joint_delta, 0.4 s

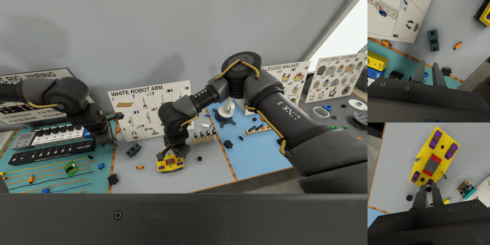R joints 89 -10 -113 109 -68 -8 -119, 344 28 884, 0 -1 -100, 55 83 -1, 16. L joints 101 52 -117 133 -72 -8 106, 378 326 947, 0 0 -100, -89 -46 0, 19. Torso joints 789. Base. Head 0 55. Camera 123 0 1474, 57 0 -82, 0 -100 0

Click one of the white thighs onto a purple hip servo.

R493499494492504494494485 L500500500499500501499500 B500500500
